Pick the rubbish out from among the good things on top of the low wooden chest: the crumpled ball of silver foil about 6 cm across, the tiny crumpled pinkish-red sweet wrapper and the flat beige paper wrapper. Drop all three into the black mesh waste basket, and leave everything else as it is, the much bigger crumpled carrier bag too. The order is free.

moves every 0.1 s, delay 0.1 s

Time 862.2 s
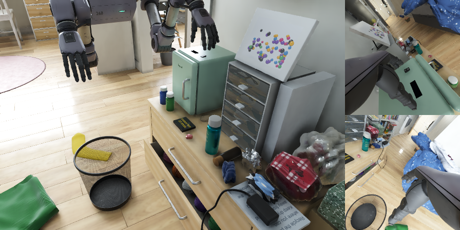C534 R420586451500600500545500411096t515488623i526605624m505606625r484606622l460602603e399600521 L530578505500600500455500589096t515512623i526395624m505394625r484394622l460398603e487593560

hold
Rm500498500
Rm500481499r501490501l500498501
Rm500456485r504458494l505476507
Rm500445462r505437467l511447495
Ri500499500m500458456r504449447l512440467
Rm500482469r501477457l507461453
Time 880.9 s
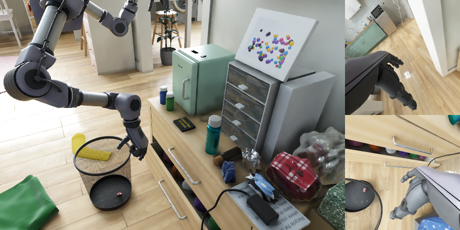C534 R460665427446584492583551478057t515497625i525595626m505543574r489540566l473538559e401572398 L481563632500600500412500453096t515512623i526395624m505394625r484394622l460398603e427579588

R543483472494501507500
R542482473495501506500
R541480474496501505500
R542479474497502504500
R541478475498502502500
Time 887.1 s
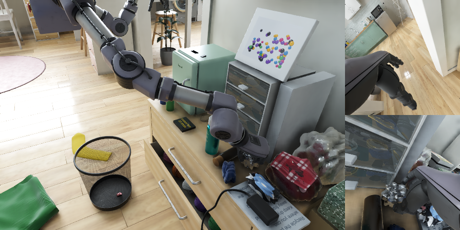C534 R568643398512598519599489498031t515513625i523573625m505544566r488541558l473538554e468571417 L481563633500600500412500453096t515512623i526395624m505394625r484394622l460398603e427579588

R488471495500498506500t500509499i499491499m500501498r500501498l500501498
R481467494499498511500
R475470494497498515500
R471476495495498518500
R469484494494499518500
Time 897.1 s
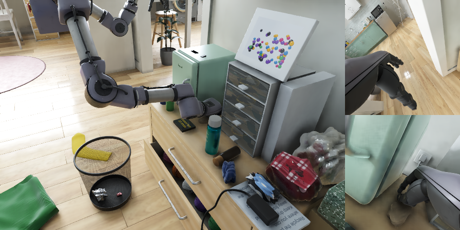C534 R544649473523588541572456553000t515539624i521555626m505544574r489540566l473537560e443590419 L481563632500600500412500453096t515512623i526395624m505394625r484394622l460398603e427579589

R495499491
R497493496t499497501
R498486499
R496480498t500500499
R493477496t500501499
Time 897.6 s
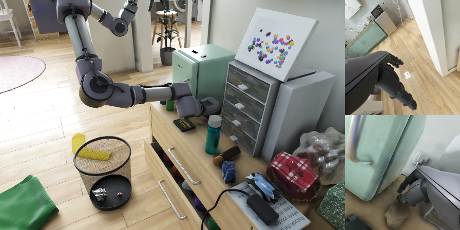C534 R541645470523588541572456553000t514536625i521555626m505544574r489540566l473537560e442586413 L481563633500600500412500453096t515512623i526395624m505394625r484394622l460398603e427579589

R491480494
R490485495t500501500
R493492498
hold
hold
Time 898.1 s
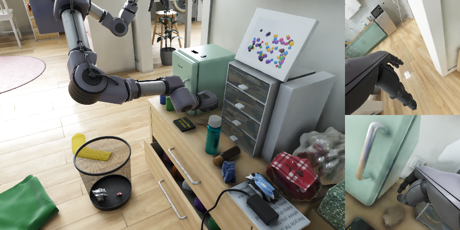C534 R537637468523588541572456553000t515538624i521555626m505544574r489540566l473537560e440577403 L481563632500600500412500453096t515512623i526395624m505394625r484394622l460398603e427579589

hold
hold
Rt500495502i501508502
Rt500481503i502522504
Rt500463501i504539501
Rt501465499i504538497
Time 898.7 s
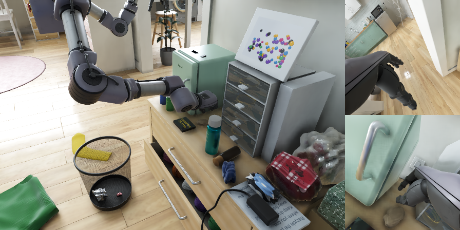C534 R537637468523588541572456553015t515527627i522570629m505544574r489540566l473537560e440577403 L481563633500600500412500453096t515512623i526395624m505394625r484394622l460398603e427579588

Rt501472497
Rt501485498i502514497
Rt500490498
Rt499494498
hold
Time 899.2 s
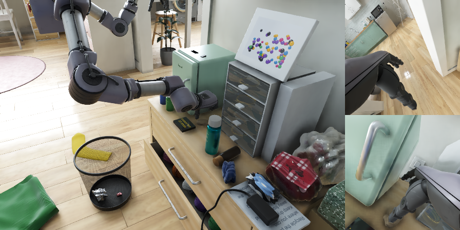C534 R537637468523588541572456553069t515491624i526605625m505544574r489540566l473537560e440577403 L481563633500600500412500453096t515512623i526395624m505394625r484394622l460398603e427579588

Rt500498499
hold
hold
R499500499497497499500t500508501i499494501
R498500498494494499500t500511501i499491501
R498501498491492499500t500513501i499489501
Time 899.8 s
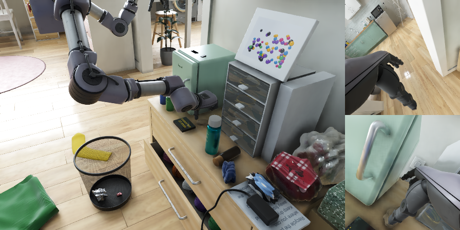C534 R537637468523589540571457555069t515490623i526603625m505544574r489540566l473537560e440576403 L481563633500600500412500453096t515512623i526395624m505394625r484394622l460398603e427579588

R499502498489490499500t500511497i499490499
R499503498488488499500t500511492i499489495
R499504497488487499500t500511488i499489490
R500504496488487499500t500505493i500490487
R499504496488486499500t500504493i500497493
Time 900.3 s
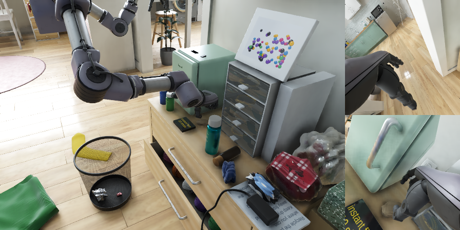C534 R536638466518595526557469576039t515510617i524584621m505544574r489540566l473537560e444576404 L481563633500600500412500453096t515512623i526395624m505394625r484394622l460398603e427579588

R499505495488486499500t500502498i500499498
R499506494488487499500t500504498i500498501m500500499r500500499l500500499
R500506495488487499500t500501498i500499498m500499500
R501506498489488500500t500501500i500499500m500500499
R502506501492489501500t500503500i500497499m500500498r500501498l500500498
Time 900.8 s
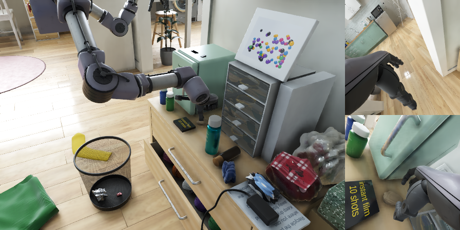C534 R535642462516598508535487593031t516515611i524578613m505544574r489540566l473537559e448579408 L481563632500600500412500453096t515512623i526395624m505394625r484394622l460398603e427579588

R503507503494491502500t500500499i500500498m500501500r500500501l500500501
R503508503496494502500t500501499i500499499r500500501l500500501
R502509503497496502500t500503499i500498499m500500498r500500498l500501499
R501506501499498501500t500499499i500501499m500499501r500500501l500500501
Rr500500501l500500501
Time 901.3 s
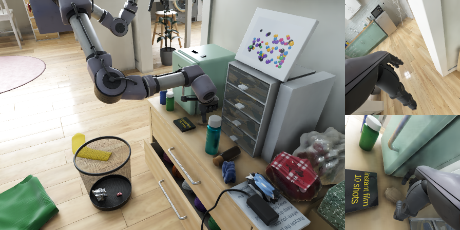C534 R537646463512599499521498598029t516517610i524577611m505544573r489540565l473538559e452585418 L481563633500600500412500453096t515512623i526395624m505394625r484394622l460398603e427579588

R500500499m500500502
hold
R500502501
R500507501
R501511500
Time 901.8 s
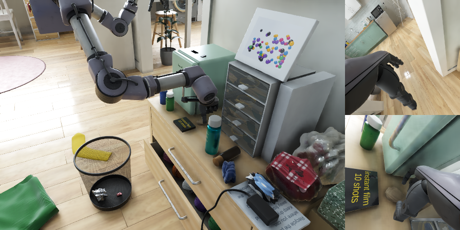C534 R537647463512599499520498598030t516515609i524578610m505544574r489540566l473538560e452585418 L481563632500600500412500453096t515512623i526395624m505394625r484394622l460398603e427579588

R501513499
R501513500
R502511500
R501507500
R500503500
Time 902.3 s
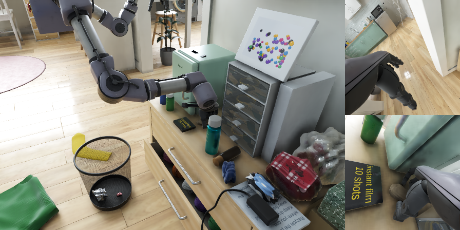C534 R537653463512599500520498598031t516515609i524578610m505544574r489540566l473538560e452588423 L481563633500600500412500453096t515512623i526395624m505394625r484394622l460398603e427579588

hold
Rt500502500i500498500
Rt500505500i500495500
hold
Rt500504500i500495500
Rt500504500i500495500
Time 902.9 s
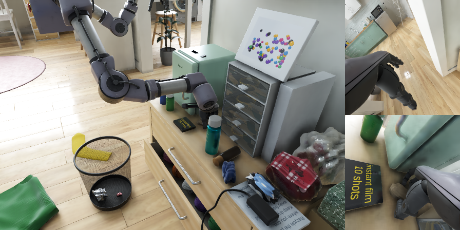C534 R538654463512599500520498598024t516519608i523574609m505544574r489540566l473538560e452589423 L481563633500600500412500453096t515512623i526395624m505394625r484394622l460398603e427579588

Ri500495500
Rt500503500i500495500
Rt500500499i500499500m500500499r500500499l500500499
Rt500503499i500497499m500500497r500500497l500500497
Ri500497498
Rt501505499i500495498m500500497r500500497
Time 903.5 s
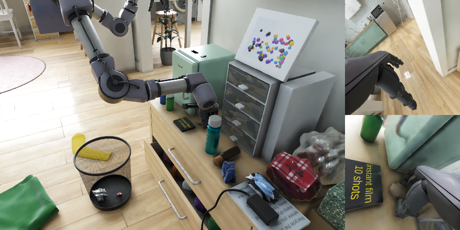C534 R538654463512599500520498598021t515521608i523570609m505544573r489540564l473538558e452589423 L481563633500600500412500453096t515512623i526395624m505394625r484394622l460398603e427579588

R500500500m500500497r500500497l500500498
R500499500i500495499m500500497l500500498
Rm500500497r500500497l500500498
Rm500500497r500500497l500500498
hold
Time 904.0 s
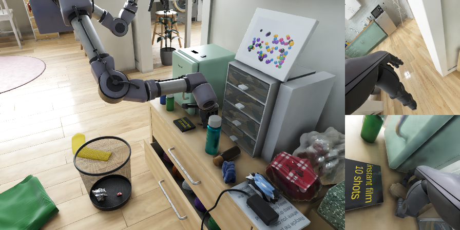C534 R537654463512599499520498598020t515522608i523570609m505544568r489540560l473538555e452589423 L481563633500600500412500453096t515512623i526395624m505394625r484394622l460398603e427579588

Rm500500497r500501497l500501498
R500498500
R499491499m500500497l500501498
R497483496499500499500m500501498r500501499
R494474489498501498500
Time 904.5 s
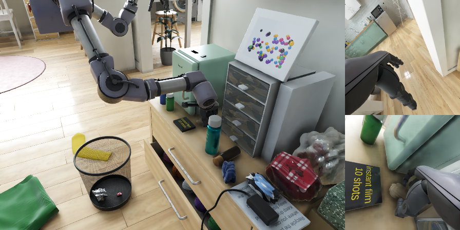C534 R537651463512599499520498598020t516522608i523570609m505544564r488541557l473539552e452588422 L481563633500600500412500453096t515512623i526395624m505394625r484394622l460398603e427579588

R489469483498501498500m500501499r500502499l500501499
R478469477496499499500
R468473475494498501500
R458484483493497504500
R451495493492495507500
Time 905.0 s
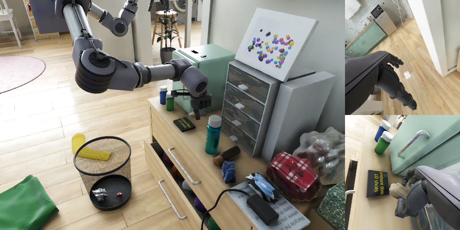C534 R525636452514599490519507598020t516522608i523570609m505545563r488543556l472540551e449565398 L481563632500600500412500453096t515512623i526395624m505394625r484394622l460398603e427579589

R449505501492495509500
R449512504493496509500
R448516503494497509500
R448516502496497508500
R449517502497498506500
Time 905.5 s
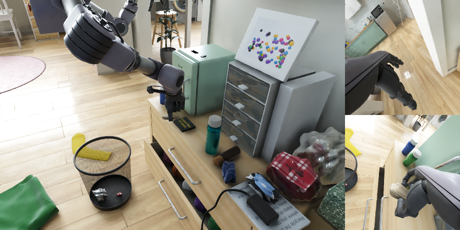C534 R496640452500598478509522597020t516522608i523570609m505545563r488543556l472540551e452541391 L481563633500600500412500453096t515512623i526395624m505394625r484394622l460398603e427579589

R450518502499498504500
R449519502501499503500
R450520501
R450521502503500501500
R449522503504500500500
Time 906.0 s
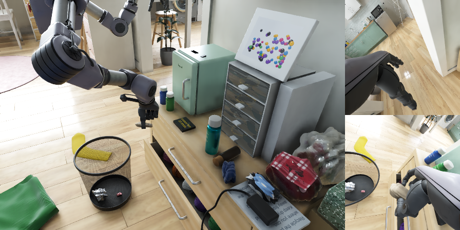C534 R468651453495597478506523597020t516522608i523570609m505545563r488543556l472540551e431553388 L482563632500600500412500453096t515512623i526395624m505394625r484394622l460398603e427579589

R451523502504500499500
R451525502504501499500
R452526502503501499500
R453528502502501499500
R455530501501501499500
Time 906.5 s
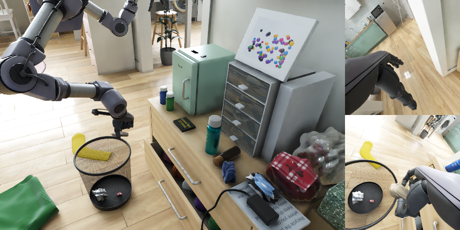C534 R441665455497599485507516598020t516522608i523570609m505545563r488543556l472540551e394567396 L481563632500600500412500453096t515512623i526395624m505394625r484394622l460398603e427579589

R460531502500501499500
R467530501
R474528501498500500500t500503499i500496499
R484523500497500501500t500501500i500499500
R491517499498500501500t500499500i500501500
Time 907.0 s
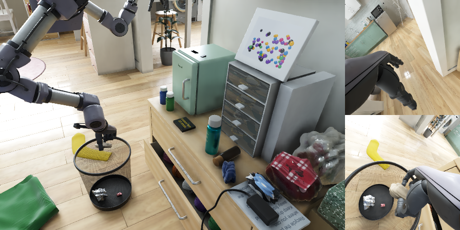C534 R422681456497599483509517598021t515522608i523570609m505545563r488543556l472540551e371574415 L481563633500600500412500453096t515512623i526395624m505394625r484394622l460398603e427579588

R496510498
Rt500499500i500501500
Rt500498500
Rt500496500i500503500
Rt500495500i500505500m500499503r500499503l500499502
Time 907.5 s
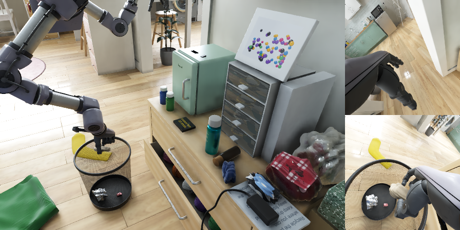C534 R421684455497598482508518598024t515520608i523572610m505545563r488543556l472540551e369576418 L481563632500600500412500453096t515512623i526395624m505394625r484394622l460398603e427579588

Rt500497500m500499506r500497506l500499504
Rm500500507r500497506l501498505
Rm500500506r500498506l500499505
Rm500500505r500500505l500499504
Rm500499504l500500503
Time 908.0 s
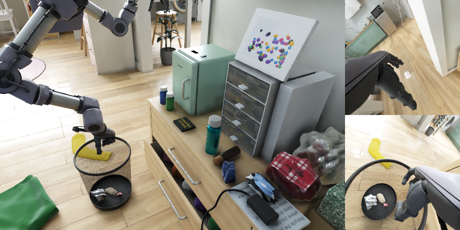C534 R421684455497598482508518598029t515516608i524576610m505544571r489540563l473538557e370576418 L481563633500600500412500453096t515512623i526395624m505394625r484394622l460398603e427579588

Rr500500502
hold
R500498501t500498502i500502502m500500501
R502488506t500495506i500506506
R504477512t500491511i500508510
R505468516t500490513i501510513
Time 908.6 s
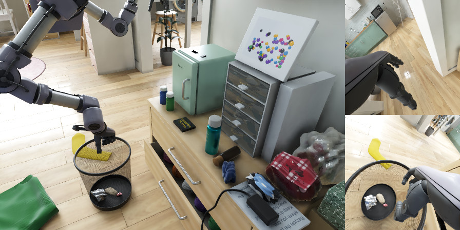C534 R421682456497598482508518598032t515514611i524579612m505543574r489540566l473538559e369576418 L481563632500600500412500453096t515512623i526395624m505394625r484394622l460398603e427579588

R505462519t500490510i501510510
R506462519t500489505i501510505
R505466517t500490502i501509501
R505472514t500490500i501510500
R504479510t501491499i501508499
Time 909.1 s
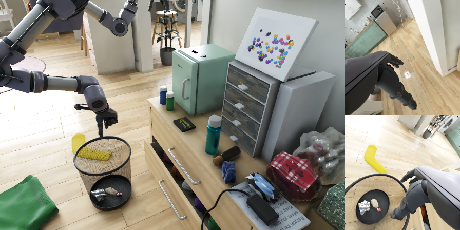C534 R424663466497598482508518598058t515497625i525596626m505543574r489540566l473538559e363572421 L481563633500600500412500453096t515512623i526395624m505394625r484394622l460398603e427579588

R502488505t500494498
Rt500497499
hold
hold
hold
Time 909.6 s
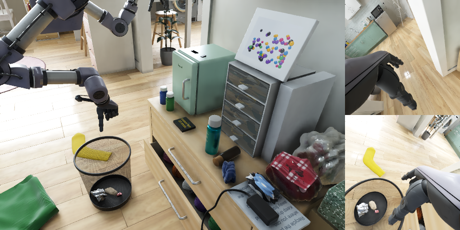C534 R425657468497598482508518598071t515488623i526605625m505543574r489540566l473538559e361572423 L481563632500600500412500453096t515512623i526395624m505394625r484394622l460398603e427579588

hold
hold
hold
hold
hold
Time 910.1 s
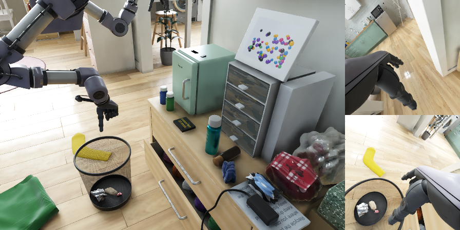C534 R425657468497598482508518598071t515488623i526604625m505543574r489540566l473538559e361572423 L481563633500600500412500453096t515512623i526395624m505394625r484394622l460398603e427579588

hold
hold
hold
hold
hold
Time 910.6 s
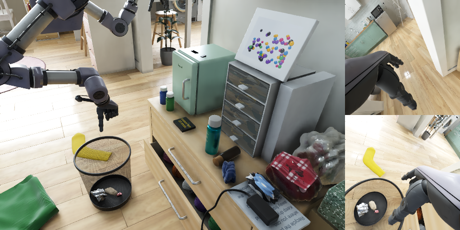C534 R425657468497598482508518598071t515488623i526604625m505543574r489540566l473538559e361572423 L481563633500600500412500453096t515512623i526395624m505394625r484394622l460398603e427579588

done
